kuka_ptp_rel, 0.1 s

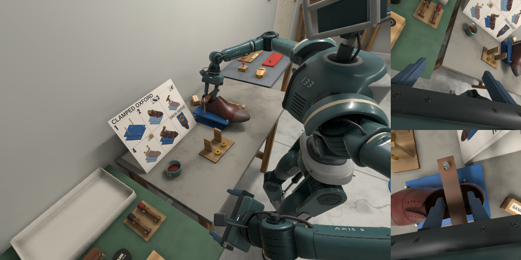R joints 80 63 -87 93 -81 68 -41, 499 -295 990, 13 33 -93, 93 -38 0, 45. L joints 55 121 -74 122 -35 38 -38, 332 412 1077, 56 -48 -68, -29 -88 38, 110. Torso joints 468. Base. Camera 296 684 1634, 23 -71 -66, -97 -23 -9

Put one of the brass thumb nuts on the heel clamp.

R: GRIP(45.2)
